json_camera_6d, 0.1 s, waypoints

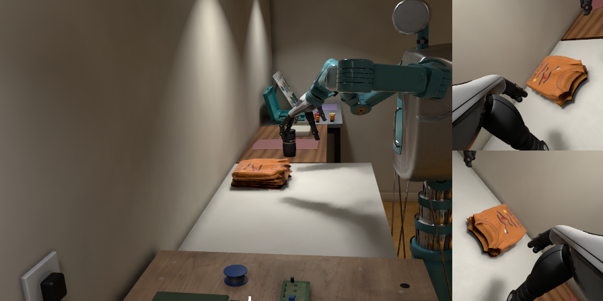R 339 -126 1924, 6 97 25, -100 6 3, 96, tips 15 -13 123, 21 106 124, 4 106 125. L 260 -49 1655, 7 97 25, 86 6 -51, 96, tips 16 12 123, 21 -106 124, 4 -106 125. Base. Camera 609, -7 -97 -25
{"right": {"position": [0.339, -0.126, 1.924], "rotation": [-0.011, 0.253, -0.967, -0.998, 0.059, 0.027], "gripper": 0.096, "thumb": [0.015, -0.013, 0.123], "index": [0.021, 0.106, 0.124], "middle": [0.004, 0.106, 0.125]}, "left": {"position": [0.260, -0.049, 1.655], "rotation": [0.505, -0.254, 0.825, 0.860, 0.065, -0.506], "gripper": 0.096, "thumb": [0.016, 0.012, 0.123], "index": [0.021, -0.106, 0.124], "middle": [0.004, -0.106, 0.125]}, "base": [0.000, 0.000, 0.000]}

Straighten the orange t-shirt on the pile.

{"done": true}
